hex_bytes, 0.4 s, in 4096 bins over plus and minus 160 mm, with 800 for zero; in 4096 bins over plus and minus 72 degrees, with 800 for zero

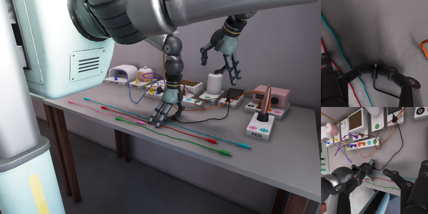R 187 157 757, -21 84 50, 76 46 -46, 40, tips 0 -30 145, 23 102 129, 0 28 146, -23 102 129. L 47 400 807, -2 100 -2, 80 3 60, 9, tips 0 16 128, 23 -100 131, 0 -11 130, -23 -96 135. Base. Camera 1180, 0 39 92, 100 1 0

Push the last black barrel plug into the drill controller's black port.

95AA085DD76881A66EAED8008008008008008008008008008008008007F57FF757800800800FFF80080080080082D826800800800800800800800800800
